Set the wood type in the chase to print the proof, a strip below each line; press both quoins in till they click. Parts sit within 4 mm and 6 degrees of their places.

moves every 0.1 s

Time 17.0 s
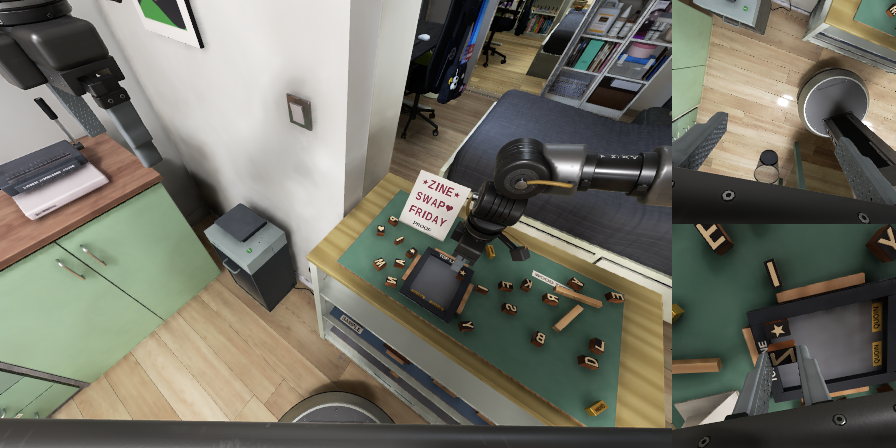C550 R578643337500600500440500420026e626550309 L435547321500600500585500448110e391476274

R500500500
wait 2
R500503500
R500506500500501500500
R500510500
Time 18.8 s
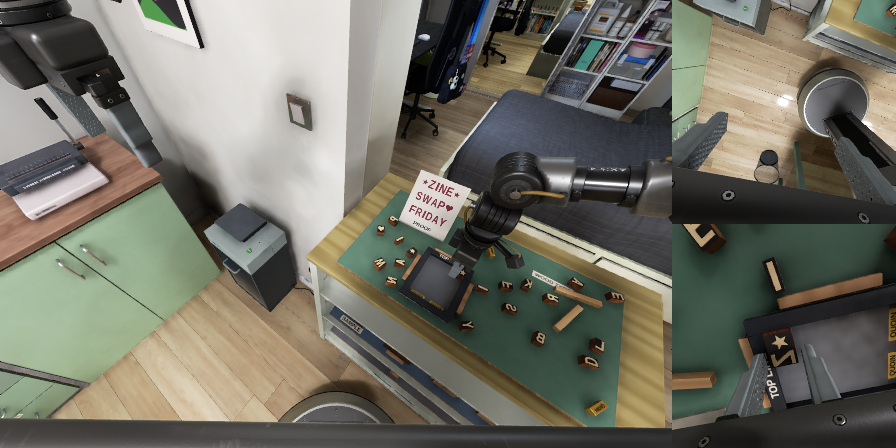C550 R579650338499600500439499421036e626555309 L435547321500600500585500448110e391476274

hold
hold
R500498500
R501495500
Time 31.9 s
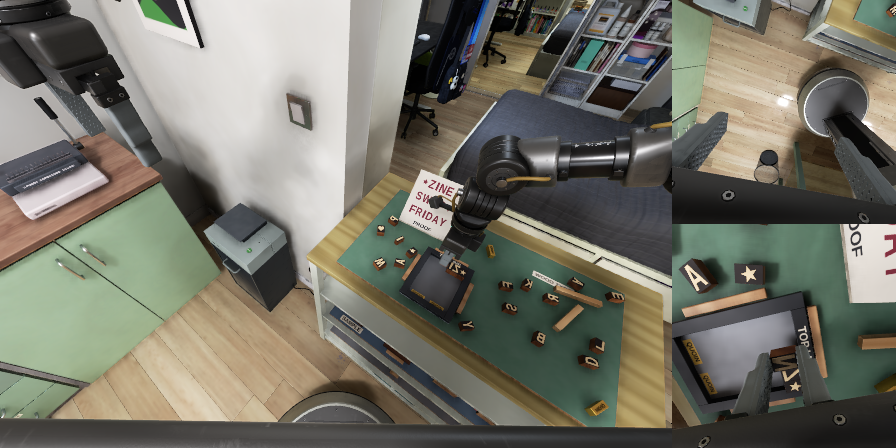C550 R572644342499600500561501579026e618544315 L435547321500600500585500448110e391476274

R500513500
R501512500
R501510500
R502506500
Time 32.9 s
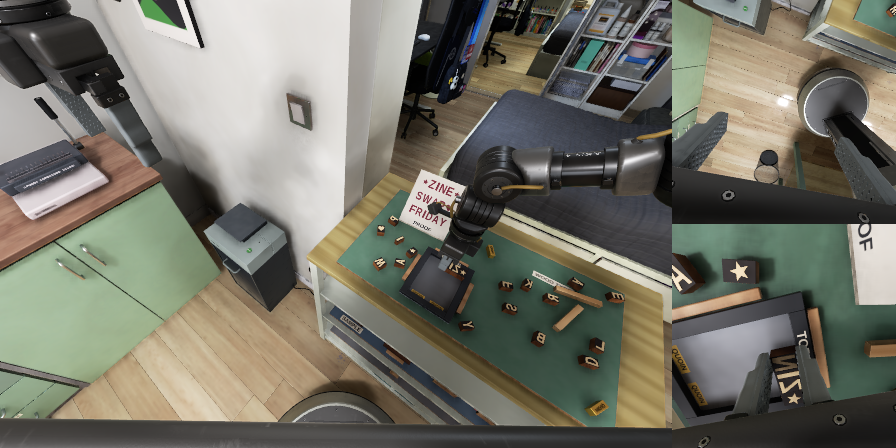C550 R573649342499600500561500579026e618548315 L435547321500600500585500448110e391476274

R501500500500499500505
hold
hold
R500497500
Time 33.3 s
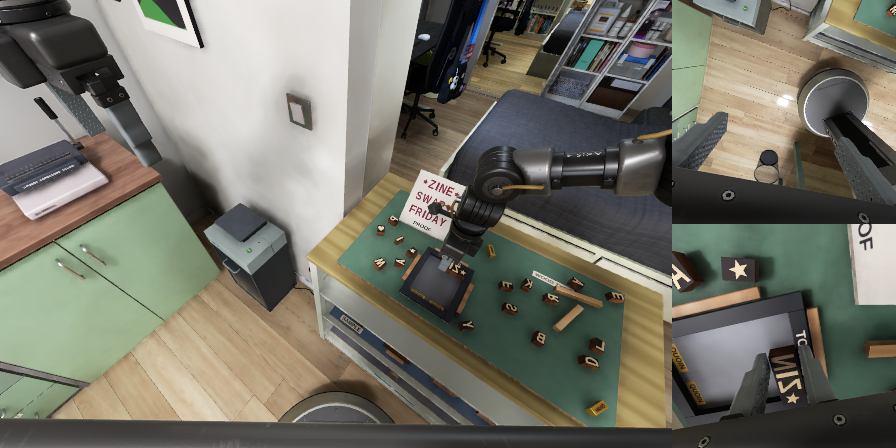C550 R573649342499600500560501580031e618548315 L435547321500600500585500448110e391476274

R500493499501501500500
R506486498501503500500
R517480496500506500500
R533478492499511500507
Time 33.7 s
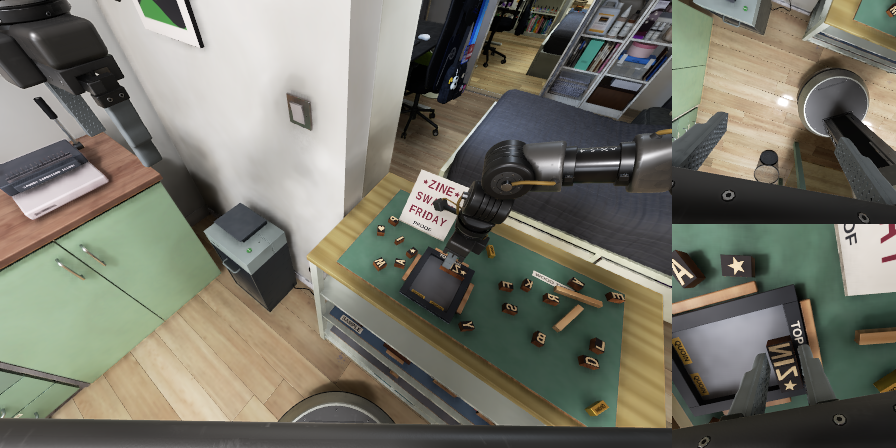C550 R576645341499600501563500577031e621545313 L435547321500600500585500448110e391476274

R549481488499516500500
R562488485500521500500e543492460
R568494484500523500500e544496455
R570499482500525500500e541501453
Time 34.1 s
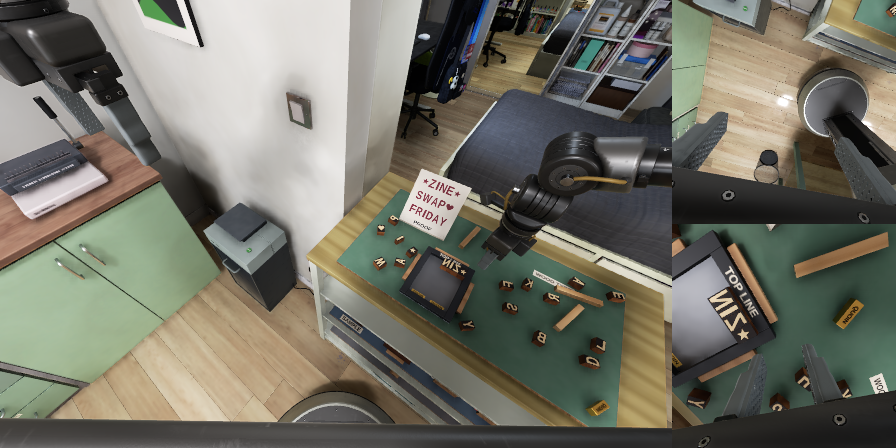C550 R598639336499600500581500558038e637541298 L435546321500600500585500448110e391475274

R571500482499525500500
R571501483499524500500
R572500483500524500500
R572500482500525499500
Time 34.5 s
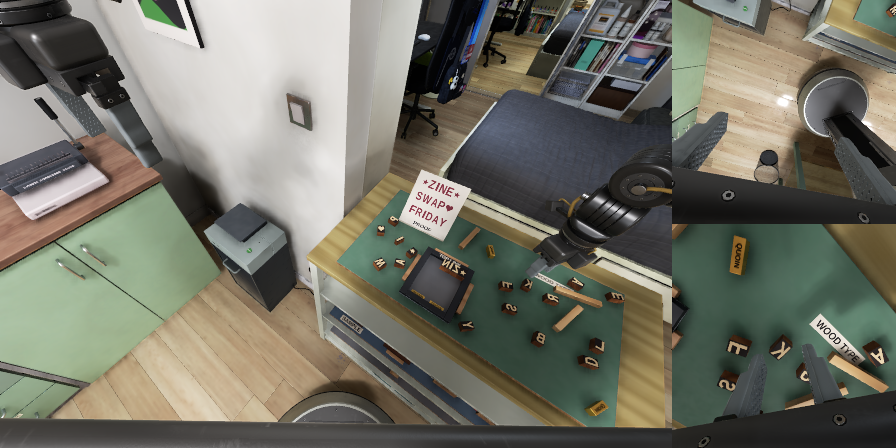C550 R626639329499600500596501528038e650544280 L435547321500600500585500448110e391476274

R572500482500525499500
R571501483500525499500
R570503483499524499500
R563507485499521499500
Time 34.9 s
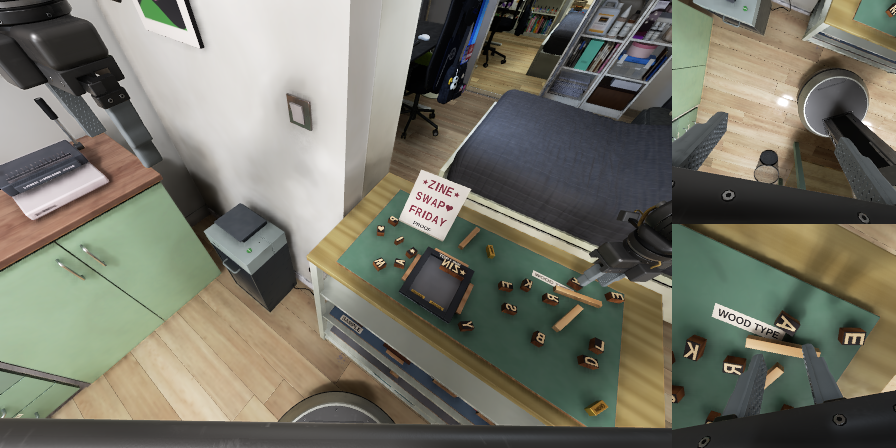C550 R651640323499600500600501498038e656547267 L435547321500600500585500448110e391476274

R554512488500518499500
R538514492500513499500
R522513495500508499500
R509508499
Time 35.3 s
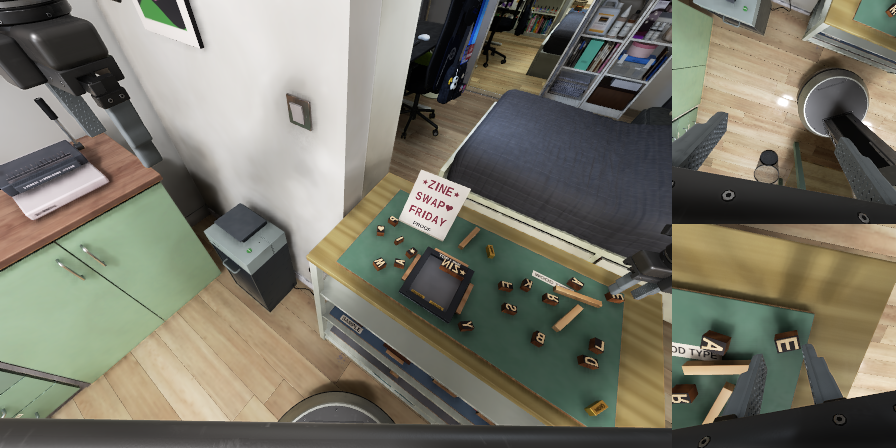C550 R671645319499600500597501475038e656549266 L435547321500600500585500448110e391476274

hold
R500501500
hold
hold
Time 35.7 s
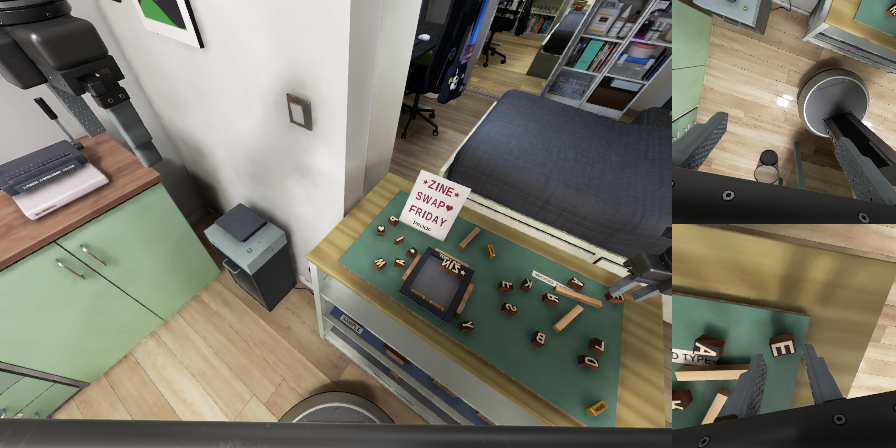C550 R672646318500600500597500475038e657550266 L435547321500600500585500448110e391476274

R500502500
R499505500
R499509500
R500511500500501500500
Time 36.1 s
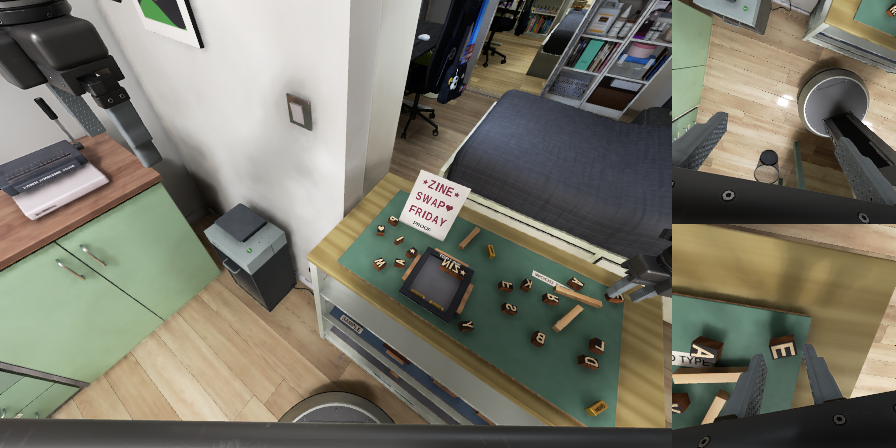C550 R671648318500600500597500475038e656551266 L435547321500600500585500448110e391476274

R500510500
R500506500
hold
R500500500
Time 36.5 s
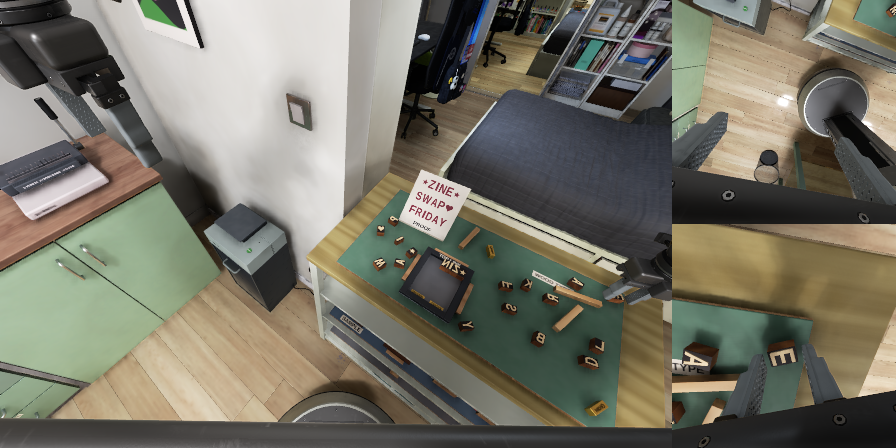C550 R671651318500600500596500474038e656552267 L435547321500600500585500448110e391476274

R500500500500500500476
hold
hold
hold
hold
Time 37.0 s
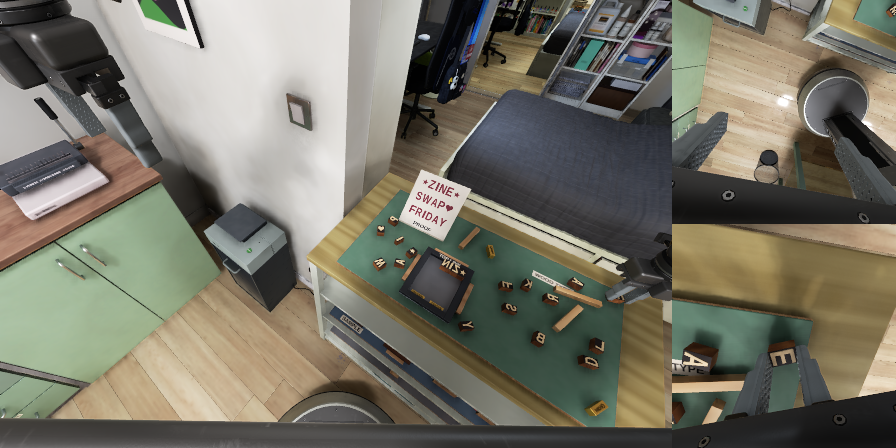C550 R672651318500600500596500474026e656552267 L435547321500600500585500448110e391476274

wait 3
R499495500
R499489500
R496481501500501500500
R491477502500505500500
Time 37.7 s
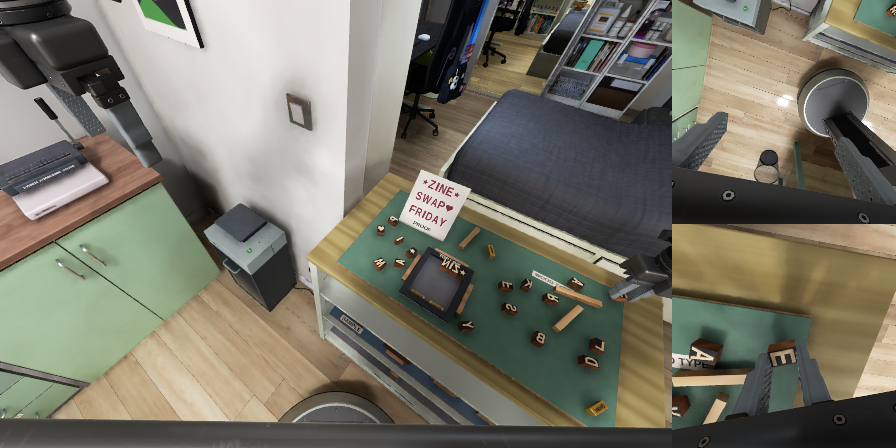C550 R671647319500600500596500473026e656550266 L435547321500600500585500448110e391476274

R477476505500512500500
R463480509500521500500
R447487514500529500500
R436494517499534501500
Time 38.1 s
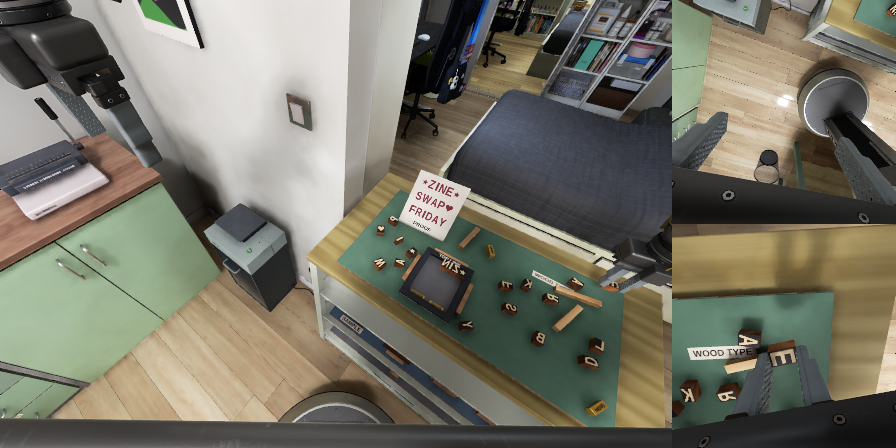C550 R661640321500600500589500455026e657548265 L435547321500600500585500448110e391476274

R430498518499537501500e490497526
R429500518500539501500e487496531
R430500518500539500500
R430500517500539500500
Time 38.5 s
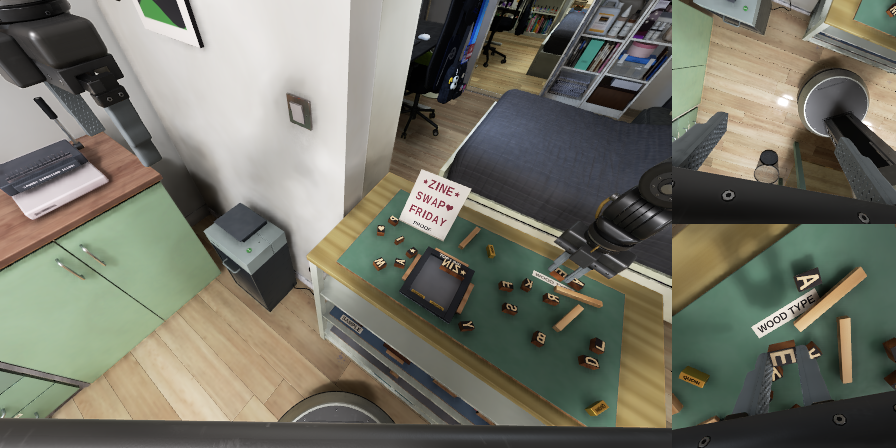C550 R630639329500600500551500414026e652547277 L435546321500600500585500448110e391476274

R430500518500539500500
R429500518500539501500e470498545
R429499518500539501500e464492548
R431499518500539501500e461495546
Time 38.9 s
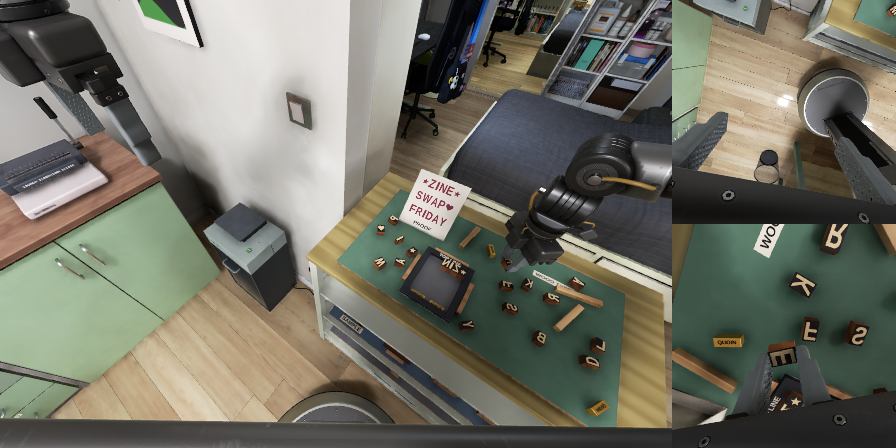C550 R606638335500600500507500400026e640546295 L435546321500600500585500448110e391476274

R430499518500539500500e457500546
R433502517499537500500e452498544
R442506515500533501500e456498536
R455510511500526501500
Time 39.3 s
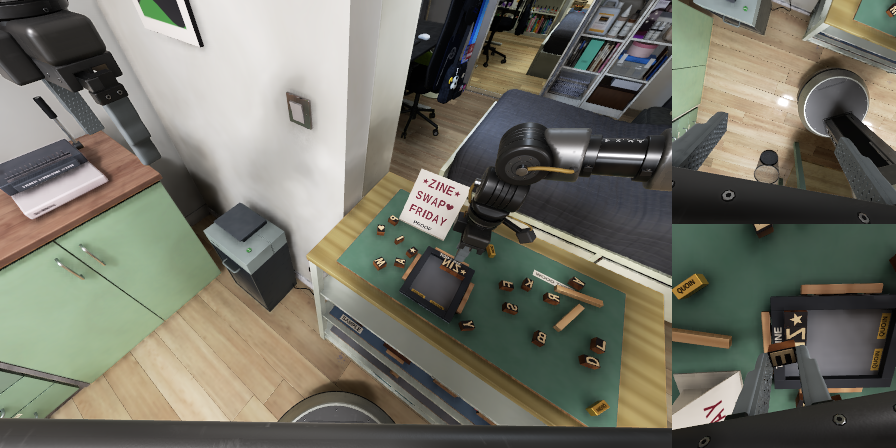C550 R579638342500600500457500410026e622545312 L435546321500600500585500448110e391475274

R472510507500516501500
R486508503500508500500
R496505501
hold
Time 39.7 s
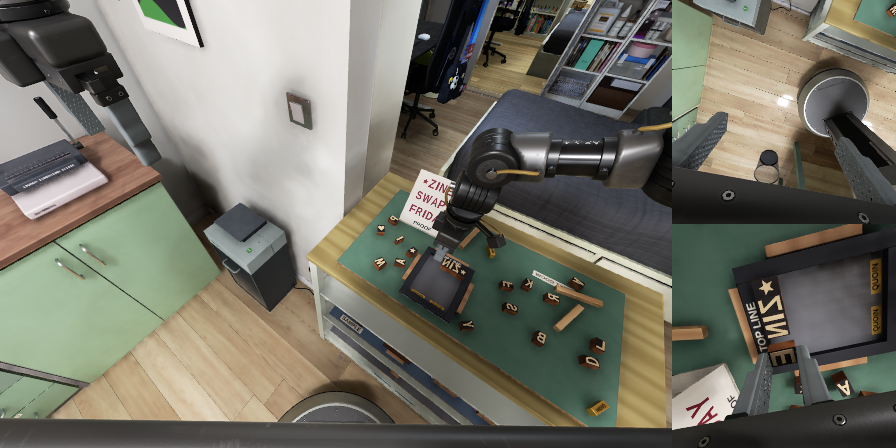C550 R568642344500600500440499420026e616548316 L435546321500600500585500448110e391475274

hold
hold
R501503500500501500500
R501506500
R501511500
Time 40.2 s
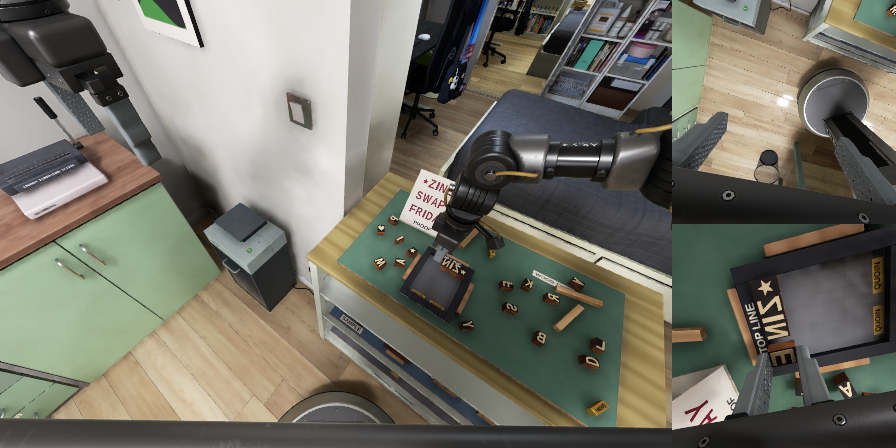C550 R569644344500600500439499421026e616549316 L435546321500600500585500448110e391475274

R501513500
R501513500
R501510500
R502506500
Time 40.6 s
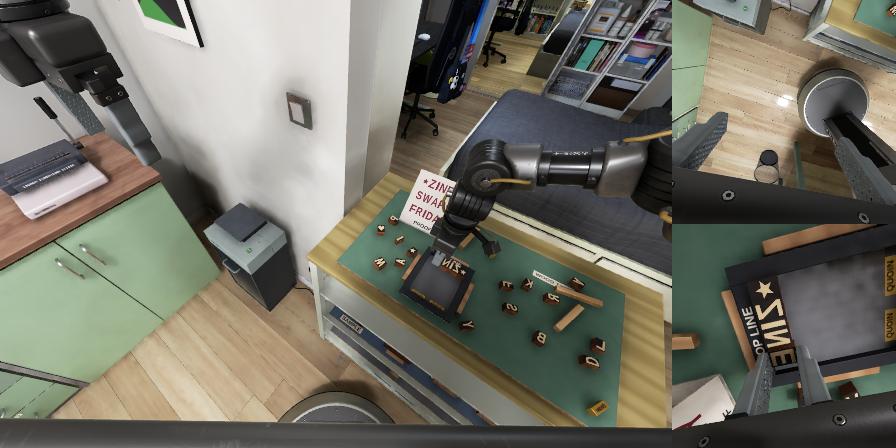C550 R569648344500600499439499421026e615552317 L435546321500600500585500448110e391475274

R503503500
hold
hold
R501500500500500500510
R501500500500500500505
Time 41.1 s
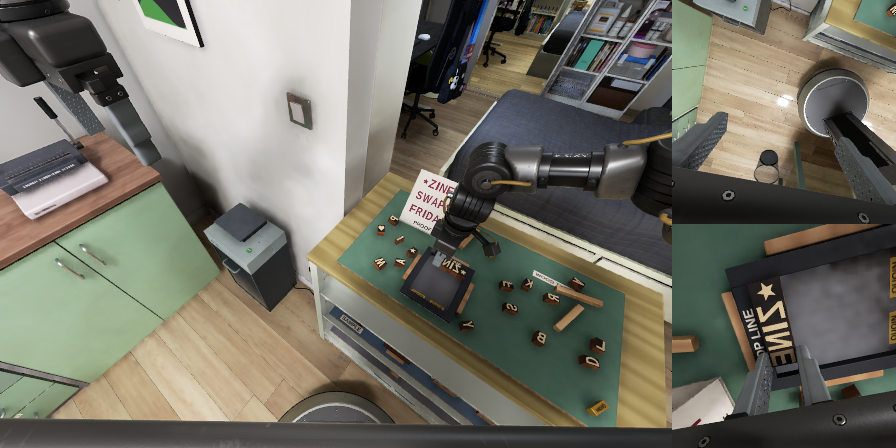C550 R570649345499600500439499421026e616553316 L435546321500600500585500448110e391475274

hold
hold
R500499500
R499495500
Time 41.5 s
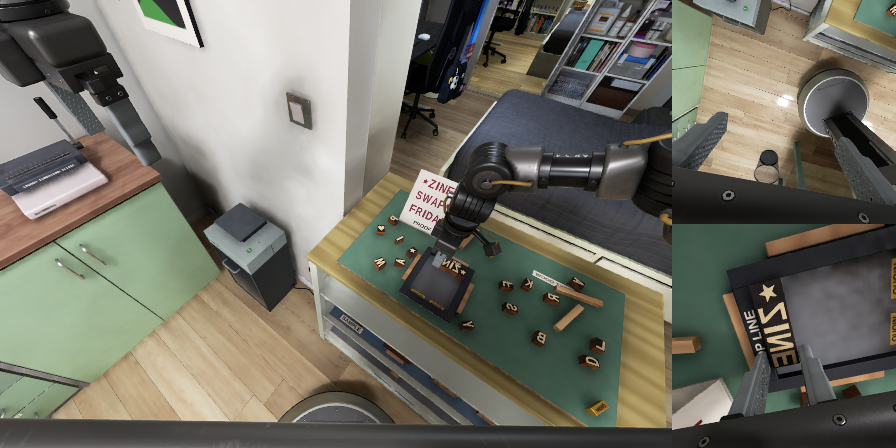C550 R570649345499600500439499421031e616553316 L435546321500600500585500448110e391475274

R497490501500501500500
R489485504500506500500
R478483508500511500507
R468489512500516500500
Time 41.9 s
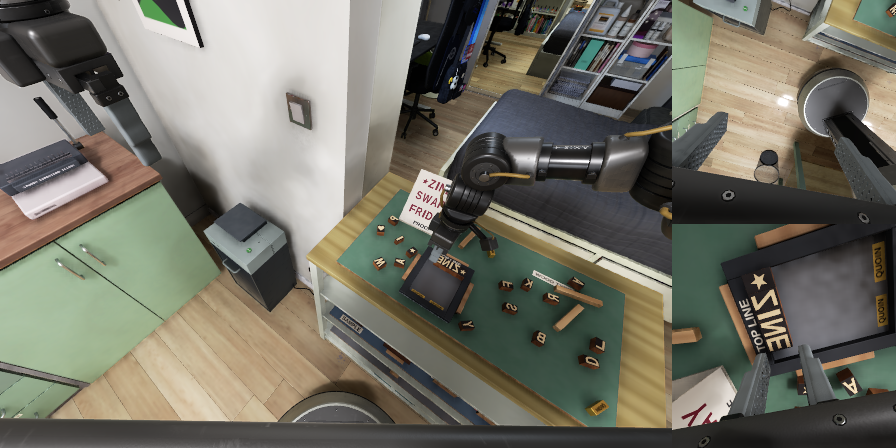C550 R566644346499600500434499425032e613550318 L435546321500600500585500448110e391475274

R463497515500519500500e467500518
R470505511500516500500
R482506507500509500500
R493505502500504500500
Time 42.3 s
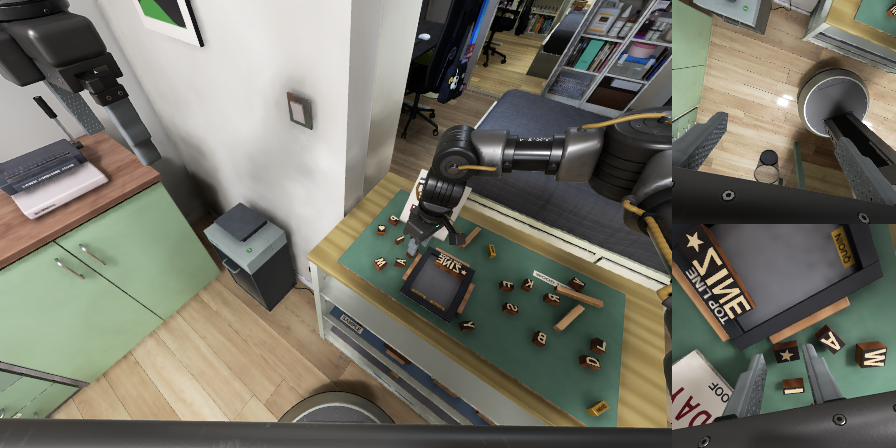C550 R555644350500600500420499440038e603551323 L435546321500600500585500448110e392475274

hold
hold
hold
hold
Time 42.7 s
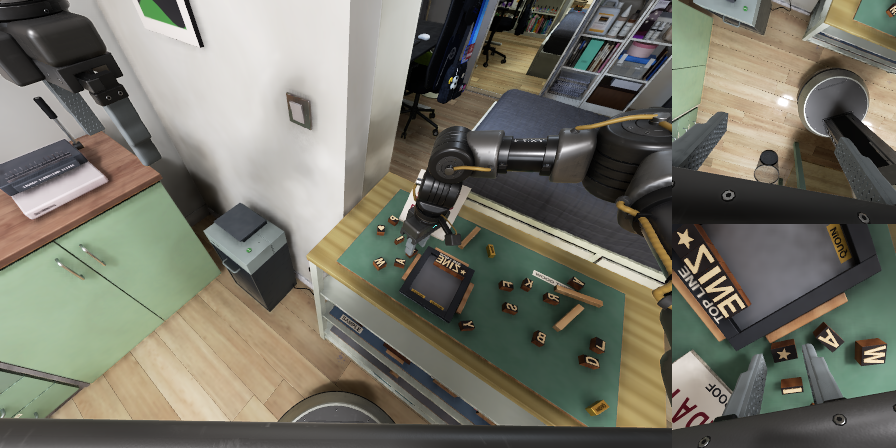C550 R554645351499600500419499441038e602552323 L435546321500600500585500448110e391475274

R500502500
R500506500
R500510500500501500500
R500512500
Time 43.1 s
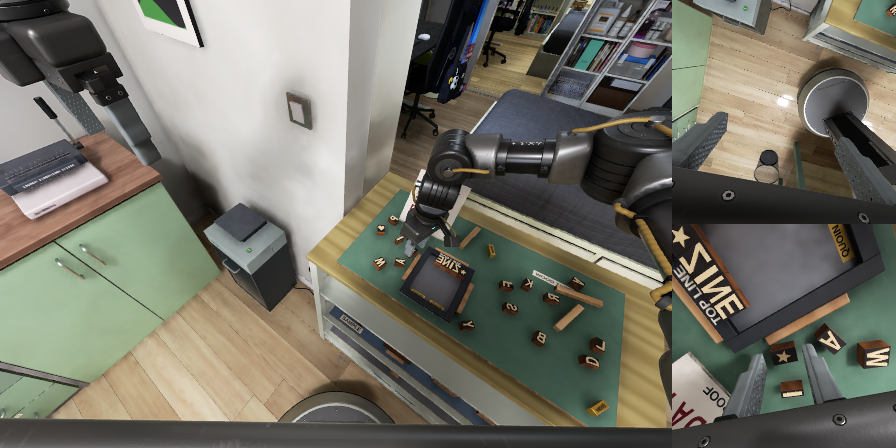C550 R554647351499600500419499442038e602553323 L435546321500600500585500448110e391475274

R500509501
R500505500
R500502500
hold
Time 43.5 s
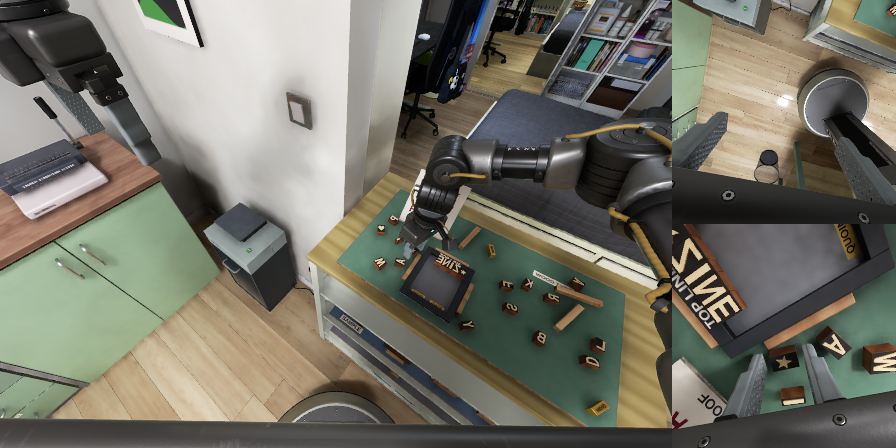C550 R554650351499600500418499442038e602555323 L435546321500600500585500448110e391475274

hold
R500500499500500500476
hold
hold
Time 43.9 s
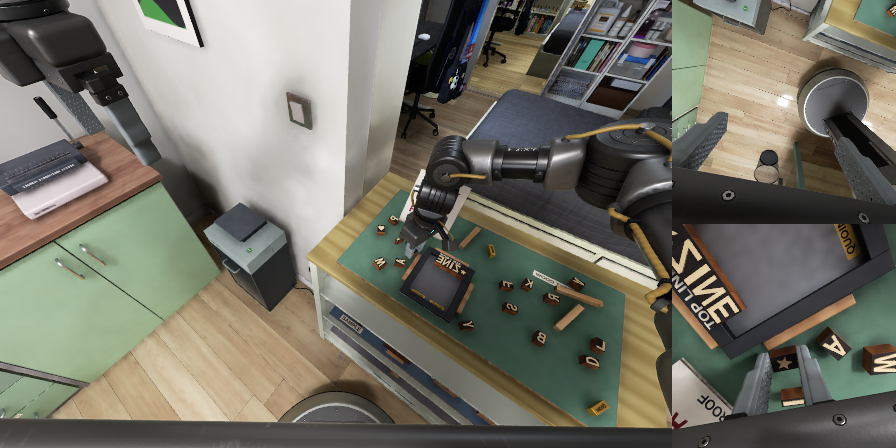C550 R554650351499600500418499442026e602555323 L435546321500600500585500448110e391475274

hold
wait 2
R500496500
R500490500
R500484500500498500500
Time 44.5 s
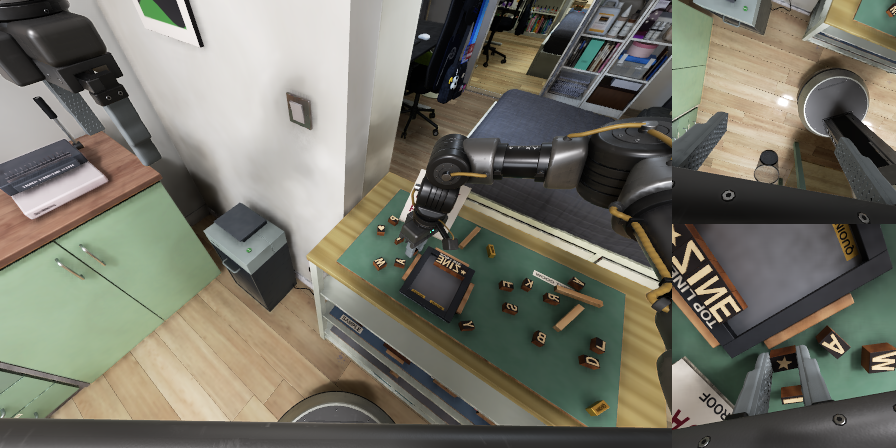C550 R554648351500600500418499442026e602554323 L435546321500600500585500448110e391475274

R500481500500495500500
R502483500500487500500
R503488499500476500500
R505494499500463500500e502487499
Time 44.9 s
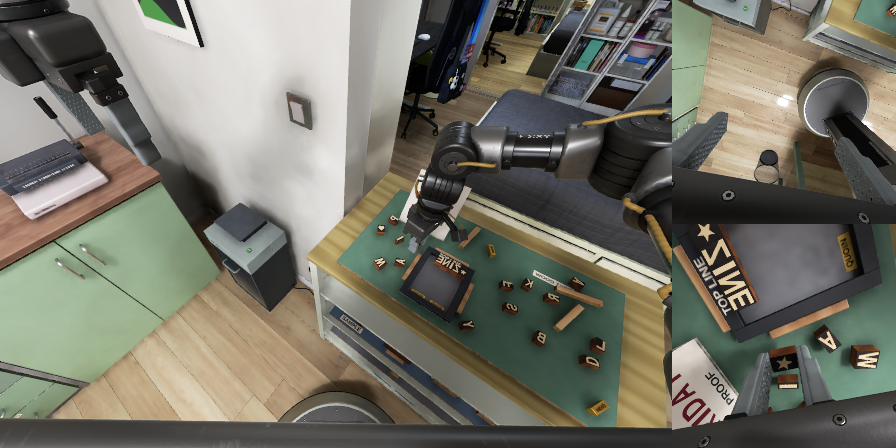C550 R554642351499600500429500429027e603549323 L435546321500600500585500448110e391475274

R505497498500454500500e502488499
R506499498500449500500e502487499
R506500497500446500500
R506500498501445500500
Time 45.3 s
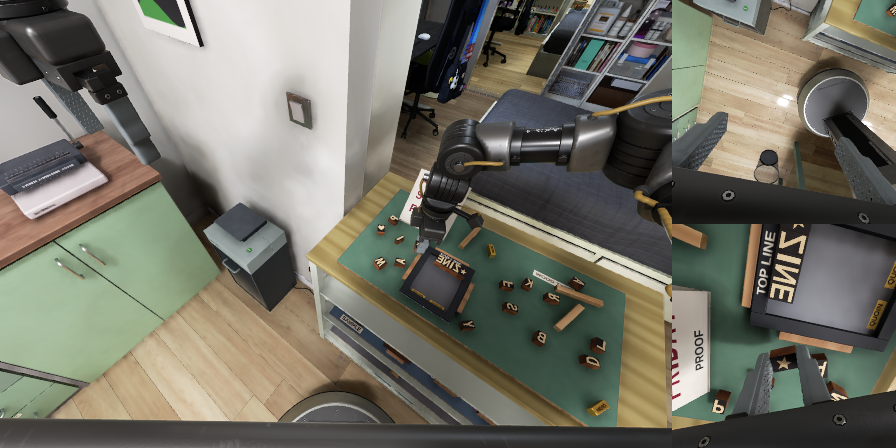C550 R556641350499600500480499402026e604544322 L435546321500600500585500448110e391475274

R506501498500446500500
R506500498500446500500
R506499498500446500500e500488499
R506500498501446500500e502486498
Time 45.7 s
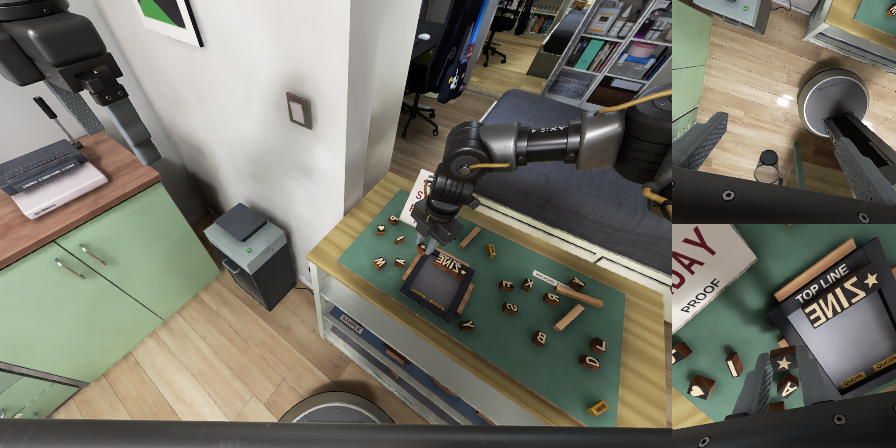C550 R559641349500600500559500420026e604541322 L435546321500600500585500448110e391475274

R507500498500446500500
R506500498500446500500
R506499498500445500500
R506499498500446501500e506498497
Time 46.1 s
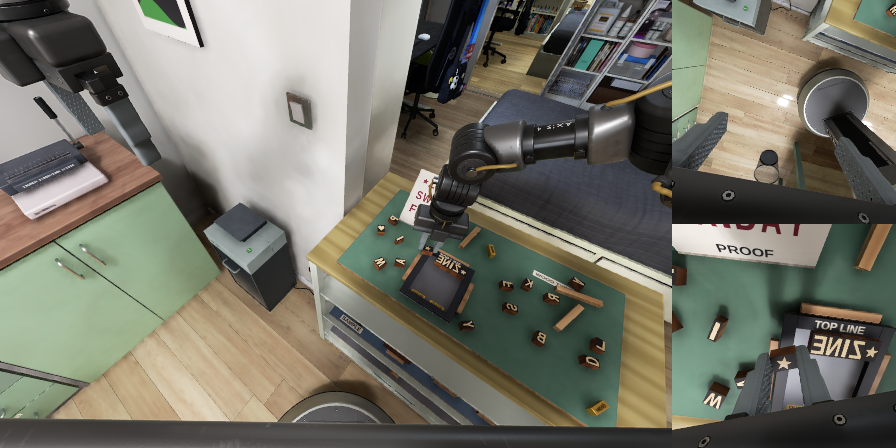C550 R561641348500600500596500472026e604537321 L435546321500600500585500448110e391475274

R507500497500446500500
R507500497500446500500
R506500498500448500500e507501497
R505500499500455500500
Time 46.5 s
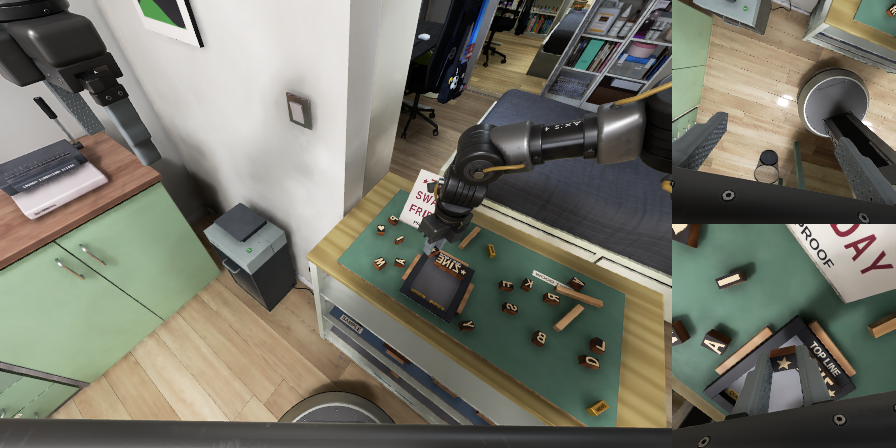C550 R564641347500600500586500552026e607537320 L435546321500600500585500448110e391475274

R504502499500464500500
R503502499500476500500
R501502499500488500500
R500501500
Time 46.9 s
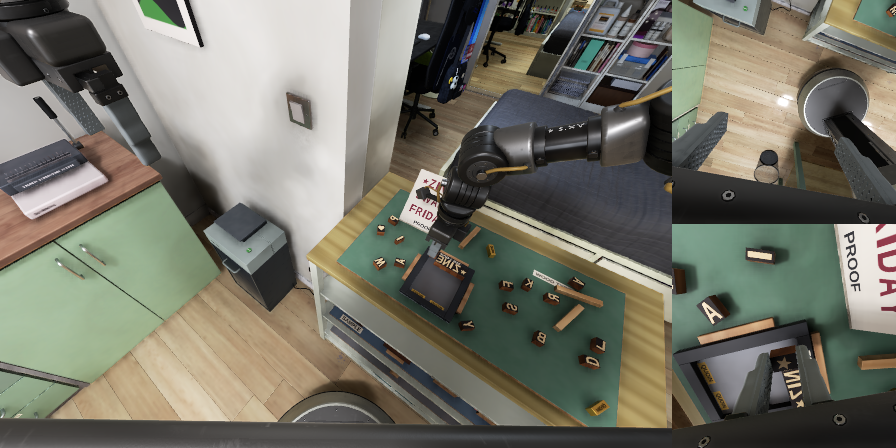C550 R565642347500600500562500578026e607537320 L435546321500600500585500448110e391475274

R500501500500499500500
hold
hold
hold
R499501500
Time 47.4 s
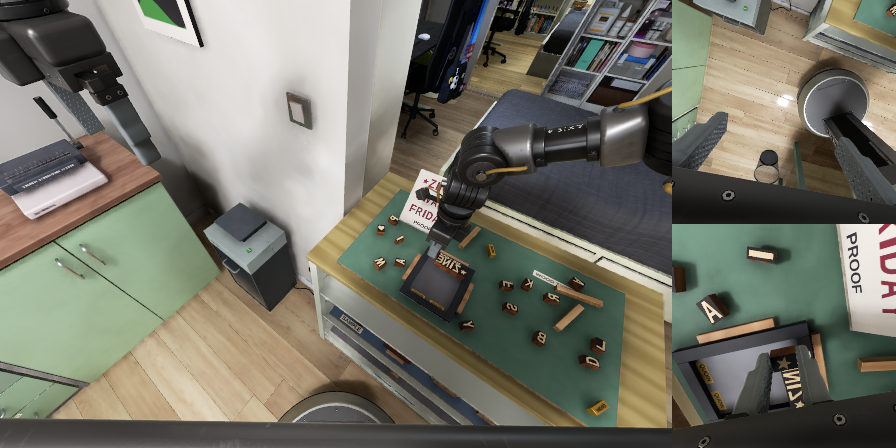C550 R565642347500600500561500579026e607537320 L435546321500600500585500448110e391475274

R499503500501500501500
R499505501
R500506500
R500506500
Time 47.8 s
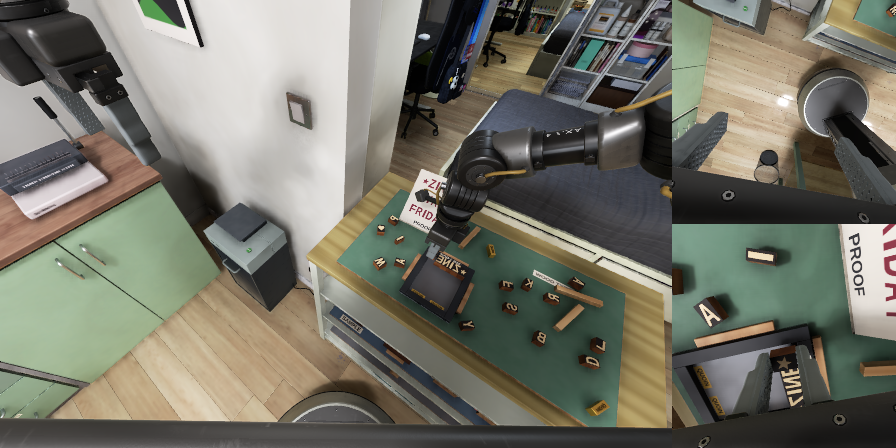C550 R565644347499600500561500579026e608538320 L435546321500600500585500448110e391475274

R501505499
R501504499e504507499
R501505499e504510499
R501506500e505511499
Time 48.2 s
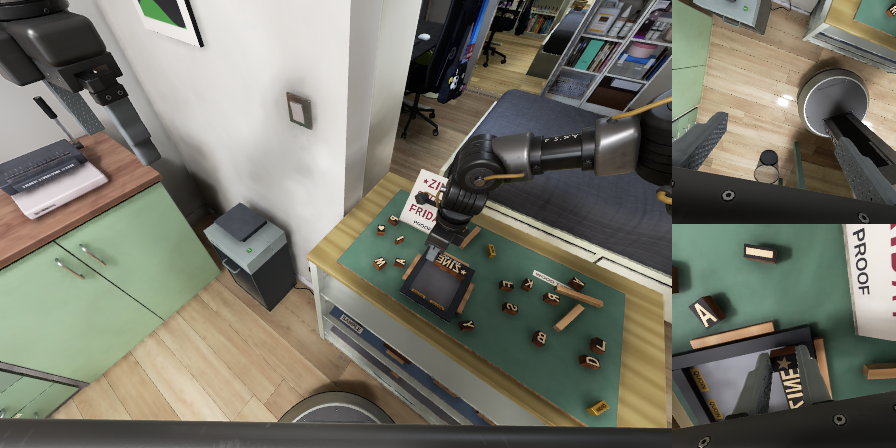C550 R565646347499600500561500579026e609541320 L435546321500600500585500448110e391475274

R501506501
R501505501
R501506501
hold
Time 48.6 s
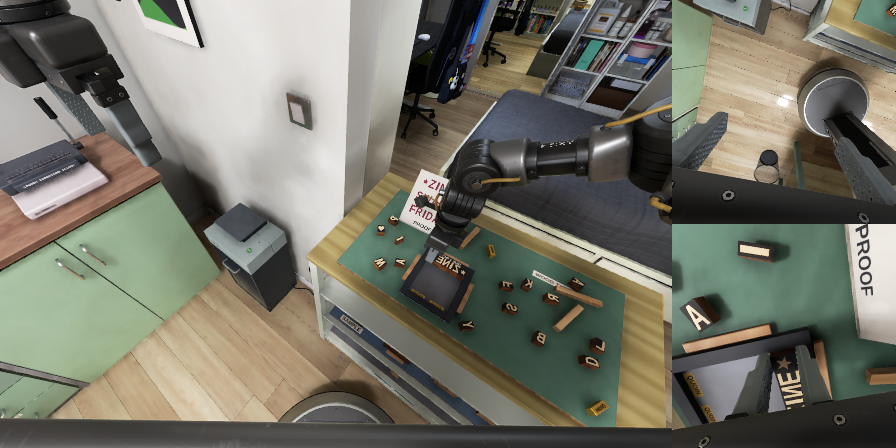C550 R566649347499600500561500579026e609544320 L435546321500600500585500448110e391476274

hold
R500500500
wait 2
R500500500500500500510
R500500500500499500505
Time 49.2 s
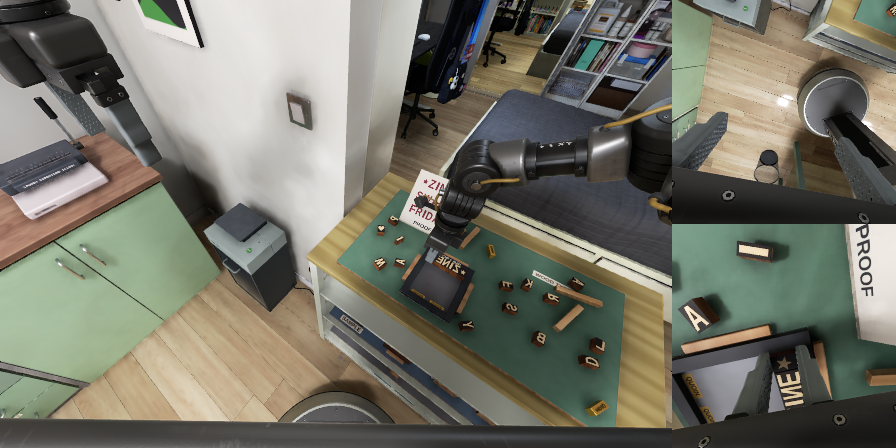C550 R566649347499600500561500579033e609545320 L435546321500600500585500448110e391476274

hold
R500500500500500500500
R500497500
R500493500
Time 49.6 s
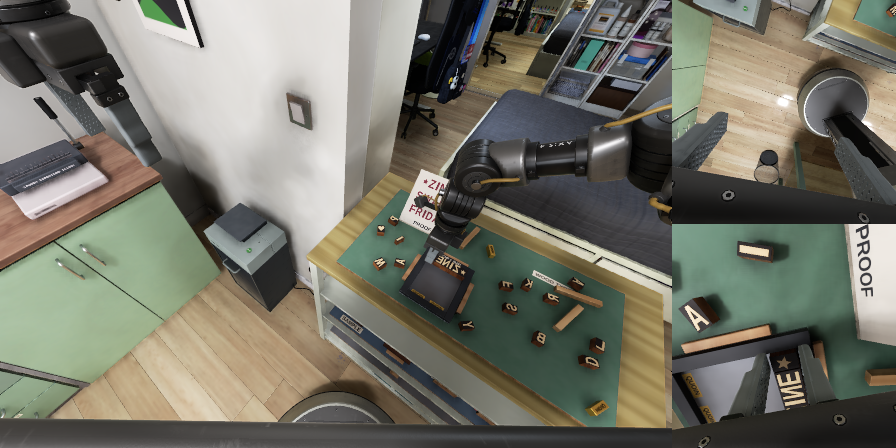C550 R566649347499600500561500580031e609544320 L435546321500600500585500448110e391476274

R503488501500504501500
R507483503500510501500
R515481505501521501500
R524483507501533502500
